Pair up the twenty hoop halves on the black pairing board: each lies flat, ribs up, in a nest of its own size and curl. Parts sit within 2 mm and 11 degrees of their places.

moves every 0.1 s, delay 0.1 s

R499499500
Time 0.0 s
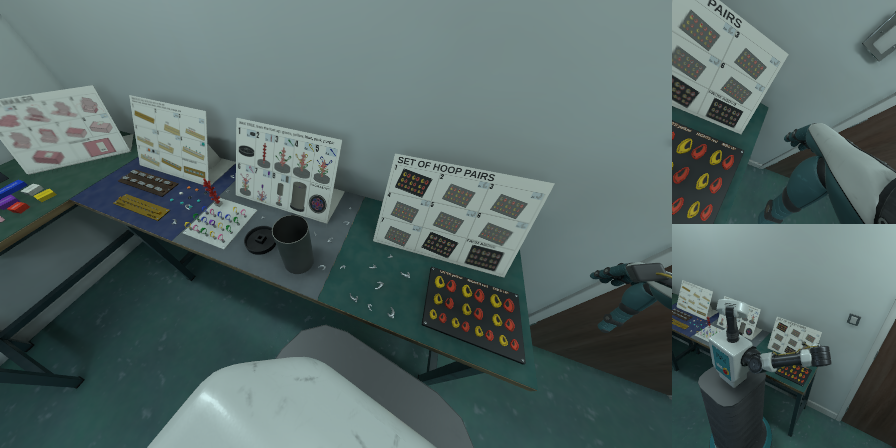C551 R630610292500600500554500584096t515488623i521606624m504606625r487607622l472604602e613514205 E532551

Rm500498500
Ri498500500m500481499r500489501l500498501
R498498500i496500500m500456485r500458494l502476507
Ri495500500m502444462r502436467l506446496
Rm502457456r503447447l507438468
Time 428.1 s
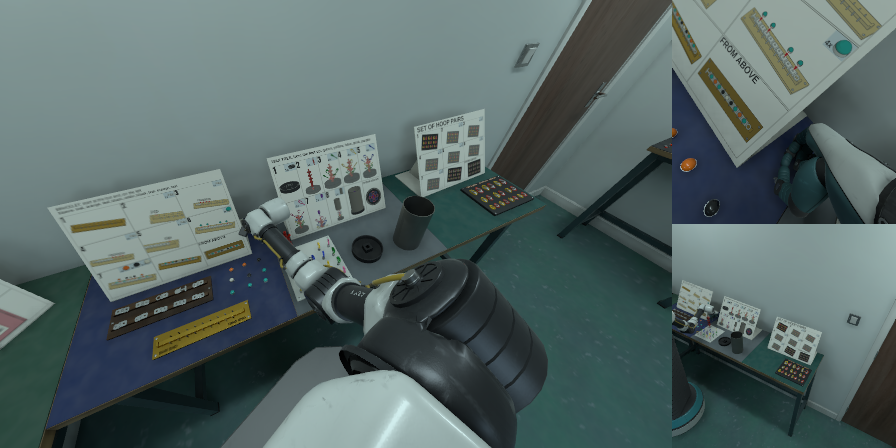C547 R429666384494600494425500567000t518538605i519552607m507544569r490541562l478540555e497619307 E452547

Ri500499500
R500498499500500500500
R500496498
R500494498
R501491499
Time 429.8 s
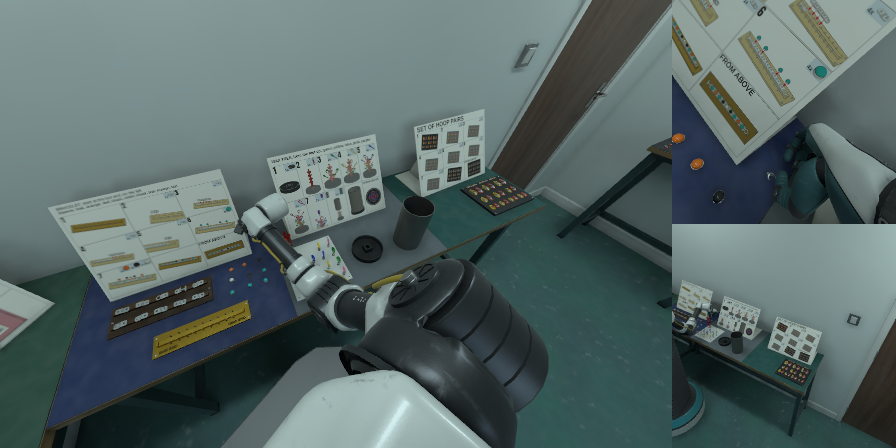C547 R432657381497600498428499570006t517531607i518562607m507543573r490540565l478540558e499622304 E452547

Rl501499502
hold
Rl500499501
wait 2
R501505498503504497500
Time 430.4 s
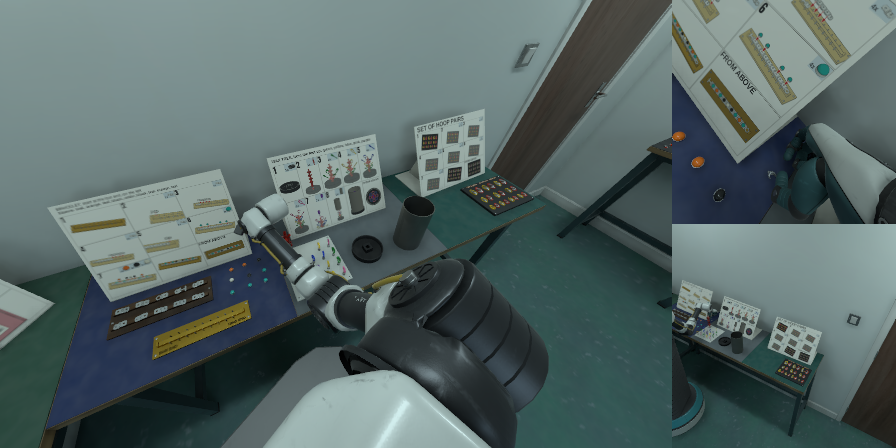C547 R432658381497600497428500570007t517531606i518563607m507543574r490540566l478539560e499622303 E452547

R502511497506507494500l501500500
R501514495507507492500
R501511496507506493500
R500510497504504496500
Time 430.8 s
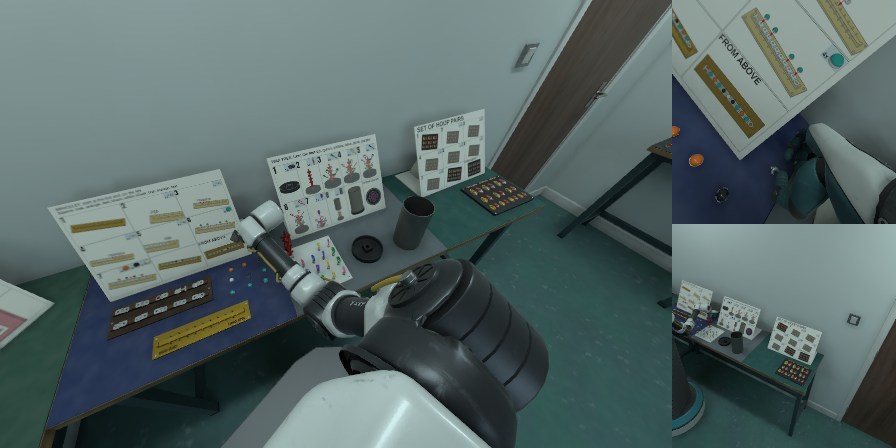C547 R433662381504600503433500575007t517531606i518563607m507544574r490540566l479539560e496623299 E452547

R501508498502502498500
R500504499
R500502499
R500500499
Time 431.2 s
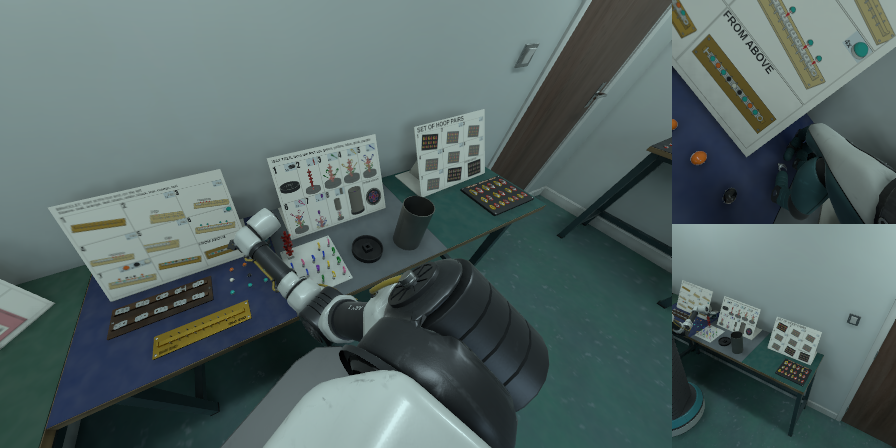C547 R433666381508599507436500577007t517531606i518563607m507544574r490540566l479539560e495623297 E452547

hold
hold
Rt500505500i500496501
hold
Ri500496500
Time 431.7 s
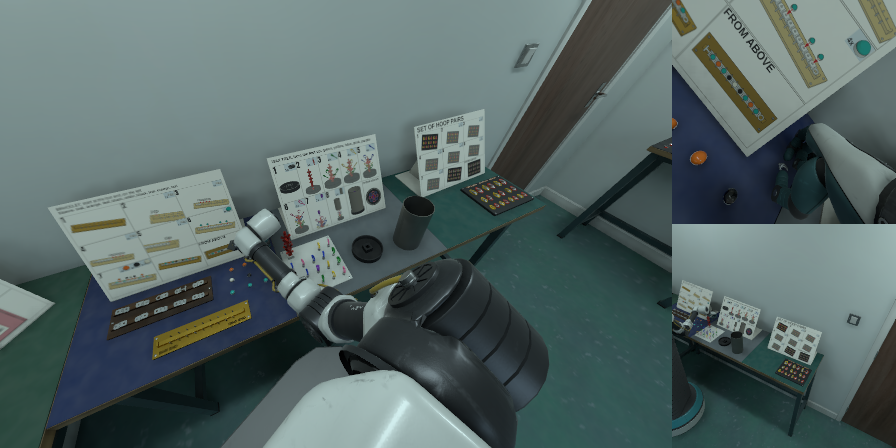C547 R433666381508599507436500577004t517533606i518562608m507544574r490540566l479539560e495623297 E452547

Ri500495500
Ri501495500
Rt500498500i501495500
Rt500499499i500499499l500500499
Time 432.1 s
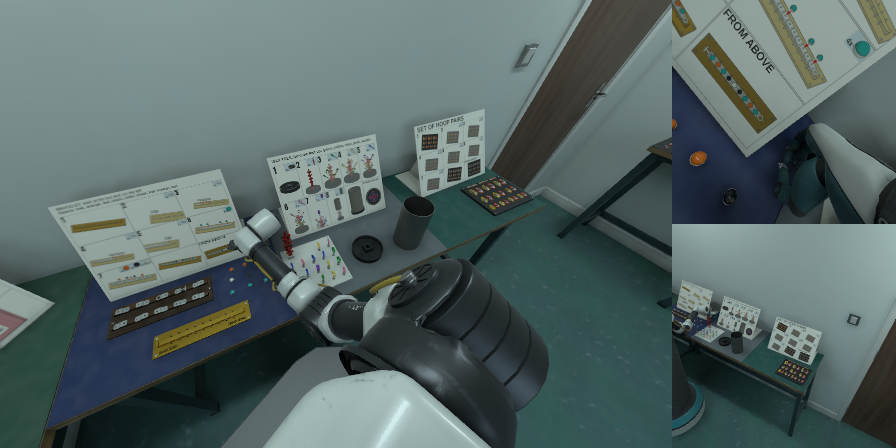C547 R433666381508599507436500577000t517536606i518558608m507544574r490540566l479539560e495623297 E452547

Rm500500498r500501498l500500498
Rt500502499i500499499m500500497
Rr500500497l500500498
Rm500500497r500500498l500501498
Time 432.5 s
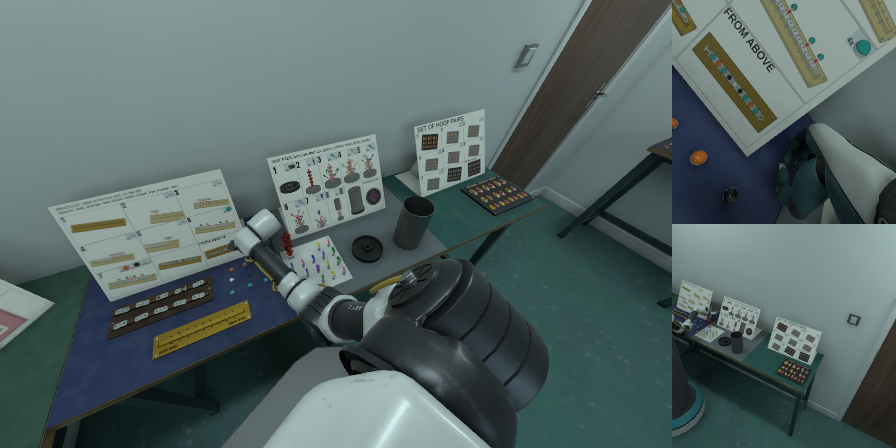C547 R433666381508599507436500577000t517535605i519557607m507544572r490541564l479539558e495623297 E452547

hold
Rr499501499
hold
R500498499
hold
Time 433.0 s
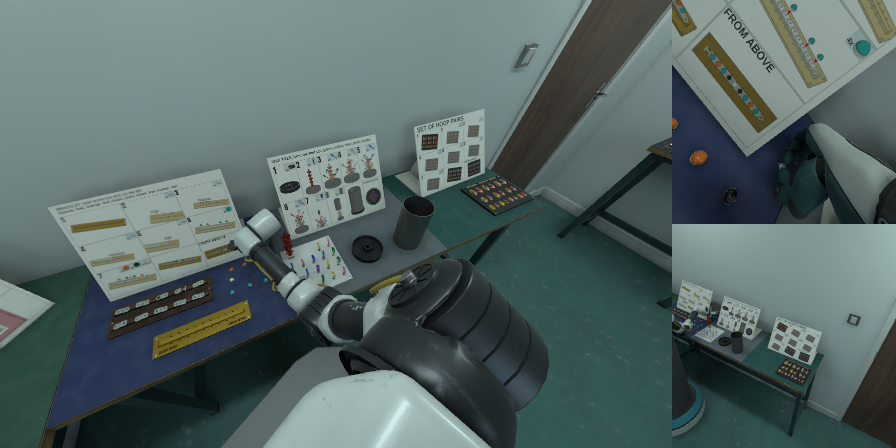C547 R433666381508599507436500577000t517536605i519557608m507544569r490541562l479540556e495623297 E452547

R500497499500502500500
R500497498500503501500
R499498498500505501500i500498499
R500498498500507501500
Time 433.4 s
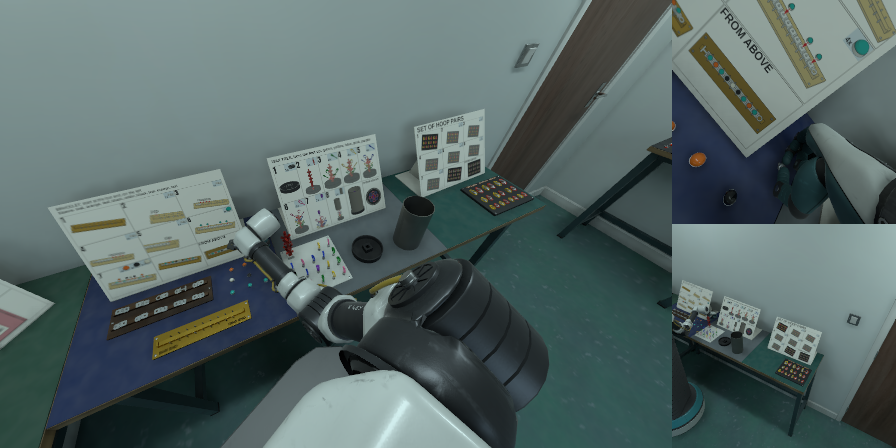C547 R433666381508599506438500578000t517536605i519556607m507544569r490541562l478540556e494623297 E452547

R500498498499509501500i500499500
R501499497499511501500
R501499497500513501500i500499500
R502499497500514501500t500501500
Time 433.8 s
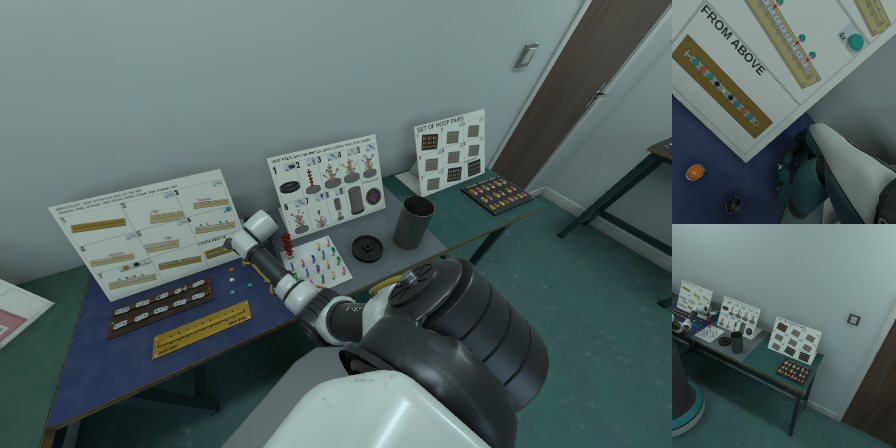C547 R433666380507600504448500585000t517537605i519555607m507544569r490541562l478540556e493623296 E452547

R502499497500514501500
R503499497499514501500
R503499497499515501500
R503499497500515501500
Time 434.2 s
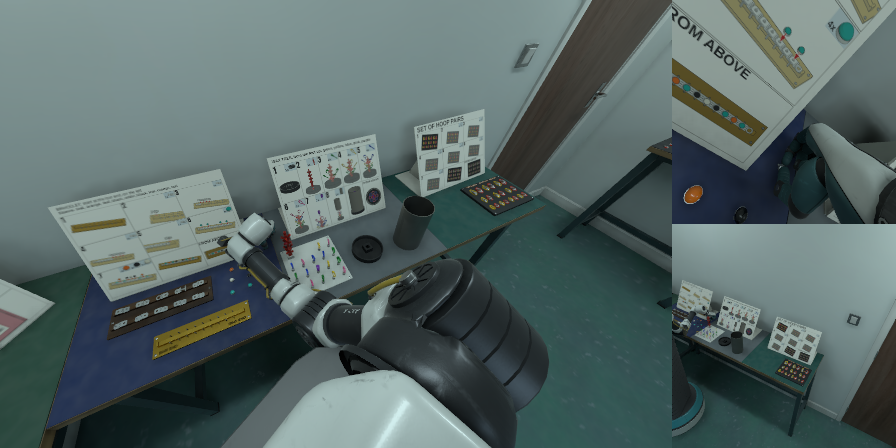C547 R434666380506600503463500593000t517537605i519555607m507544569r490541562l478540556e491623294 E452547

R503499497500515501500
R503499497500515501500
R504499497500515500500
R504499497500514500500
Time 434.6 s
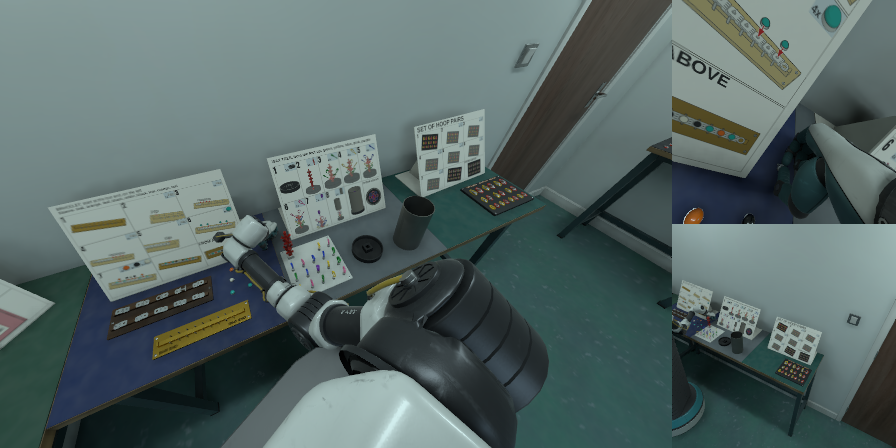C547 R435666379505600501486500599000t517537605i519554607m507544569r490541562l478540556e489622293 E452547

R503498497501514500500i500499500
R503497497501515500500
R503497497500515500500t500503501i500497501m499500505r500499504l500499503
R504498497500515500500t500504501
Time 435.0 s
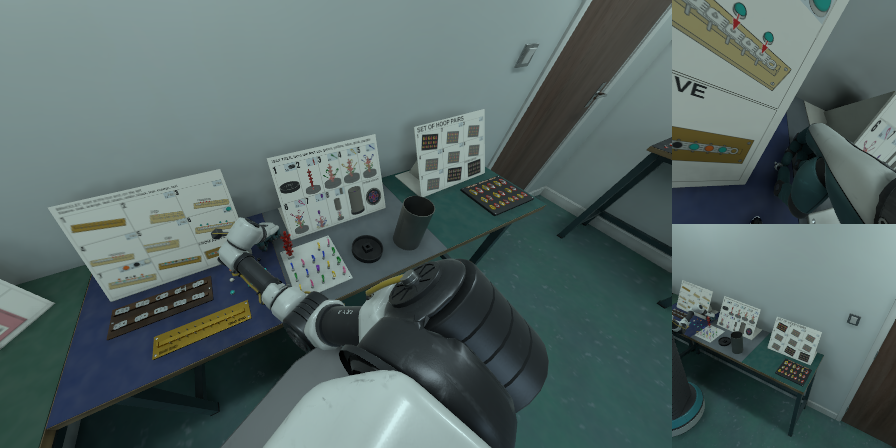C547 R437666378505600500507500600000t517537605i519554607m507544569r490541562l478540556e487621293 E452547

R504498496500515500500
R503498496500514500500t500499500i500499499
R503498496500514499500t500501499i500497498m500500499r500500499l501500499
R504499495500515499500m500500497r500501498l501500498
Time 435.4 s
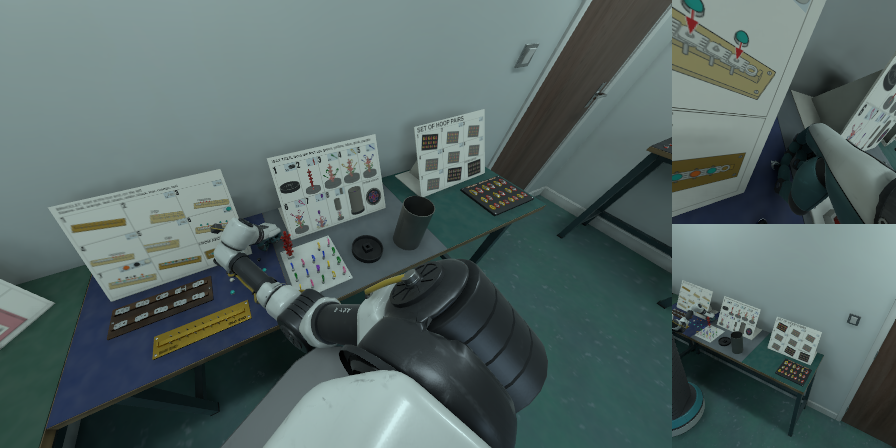C547 R438666377504600499527500596000t517540606i519553608m506543574r490540566l478539559e484619294 E452547

R504498495500514499500r500500497
R502498496500509499500i500498499m500500498r500501497l500501498
Rm500500498
hold
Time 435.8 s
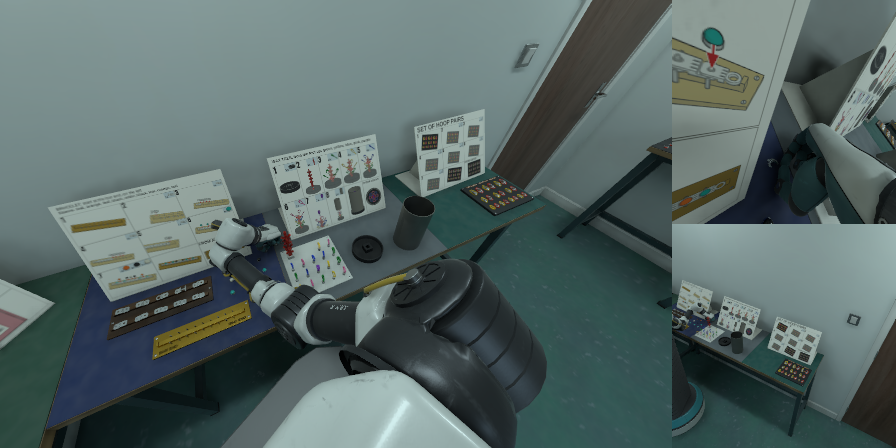C547 R440666375505600498544499590000t517540606i519551607m506543571r490540563l479539557e481617295 E452547

hold
R500496499t500501500i500500499
R500494499t500497500i499504500m500500502r500500502l500500501
R500490499t500494501i499508500m500500504l501499503
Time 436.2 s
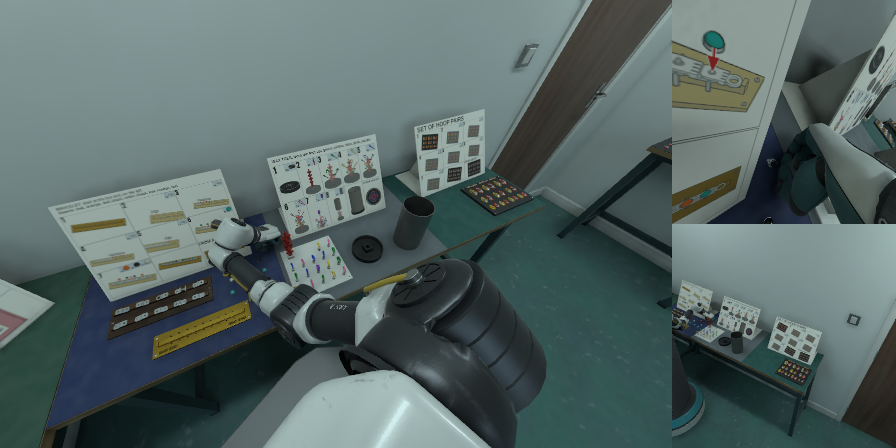C547 R440665375506600498544499590000t517539606i519552607m506543569r490541562l478540556e481616295 E452547

R500487498t500493501i499508500m500500505r500500502
R499482499501500501500t500496500m500500502r500500502
R498479500501501502500m500500501l500500501
R496478502501501503500
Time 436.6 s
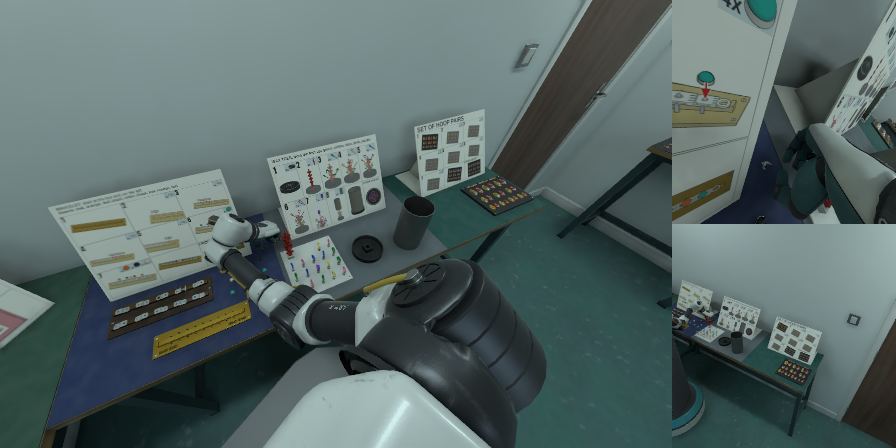C547 R439660375505600499544499590003t517533607i518560607m506543574r490541565l479539559e481616295 E452547

R495479503501501504500r500499501
R496485502501501503500
R498493501
hold
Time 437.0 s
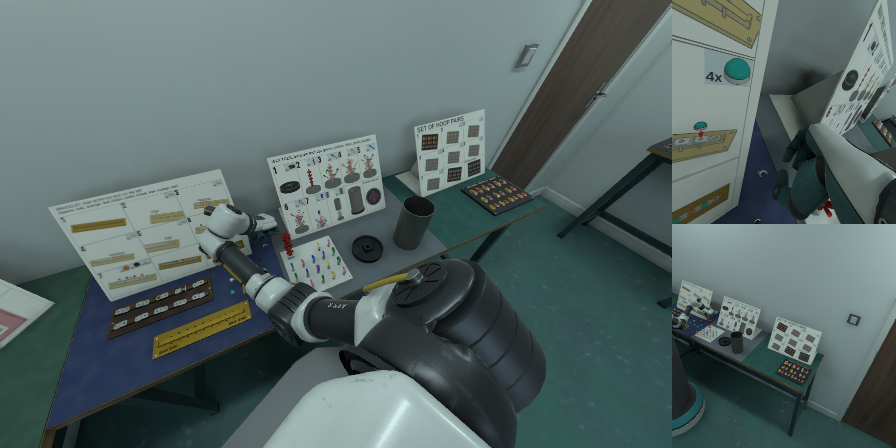C547 R438654377500600500546500589003t517533606i518560607m506543574r490540566l479539560e480615295 E452547

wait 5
R501499500 B500500501
R503499501 B500500502
R504498502500501501500 B499501504
R506498502 B499501505
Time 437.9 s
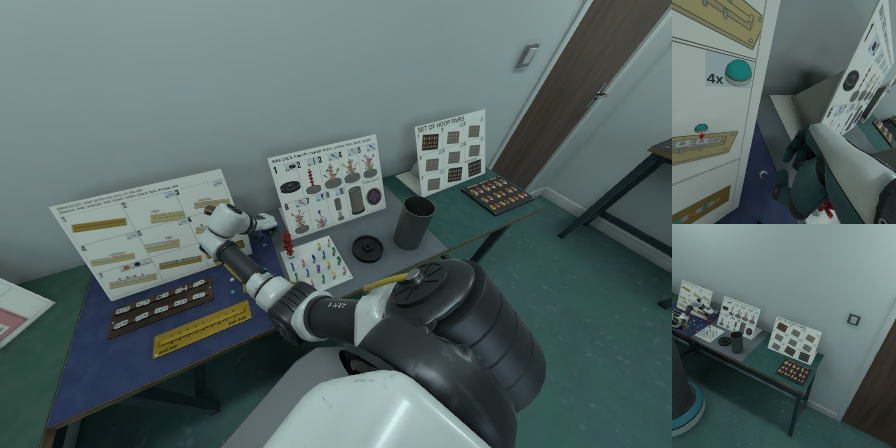C547 R438654378500600500546500589003t517533606i518560607m506543574r490540566l479539560e480615296 E452547

R508498502501502500500 B499501507
R509498504 B499502508
R510498505500502500500 B498502509
R512498506500502500500 B498502511
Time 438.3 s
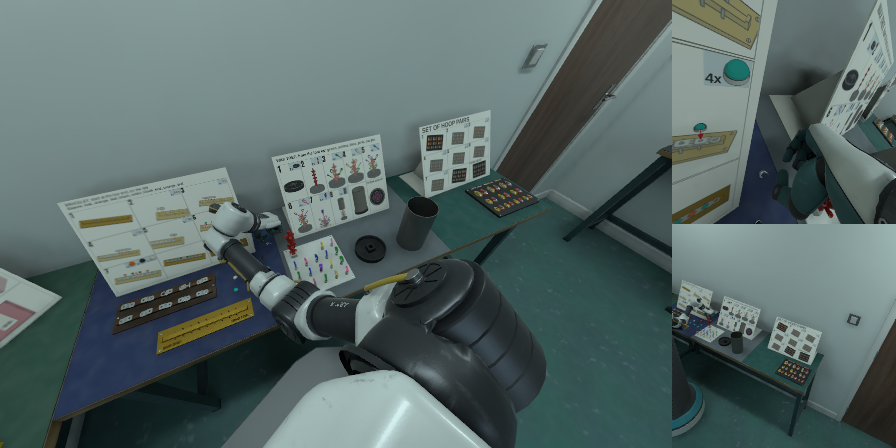C547 R441654379500600500548500588003t517533606i518560607m506543574r490540566l479539560e482616297 E452547

R514498507500503500500 B498502513
R515498507500503500500 B498502514
R516498508500503500500 B498502514
R518498509500503500500 B498503515
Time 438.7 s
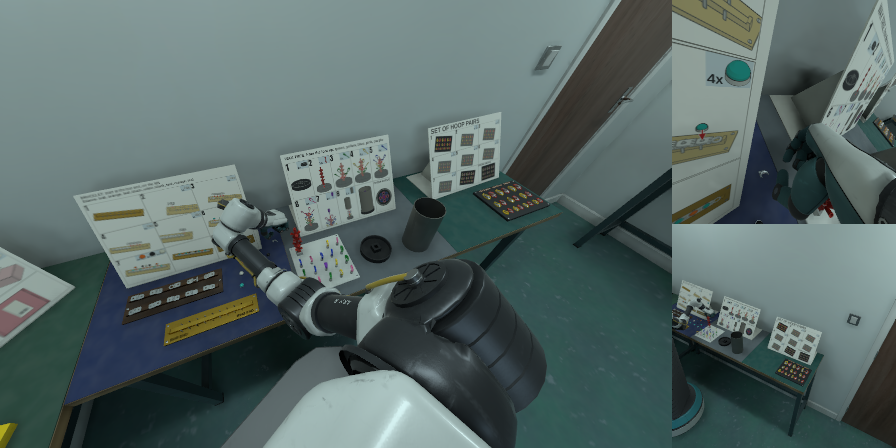C547 R446654382500600500551500586003t517533606i518560607m506543574r490540566l479539560e485617299 E452547

R520498509500504500500 B497503517
R521498509500504500500 B497503518
R522498509500504500500 B497503519
R523498510501504499500 B497504520
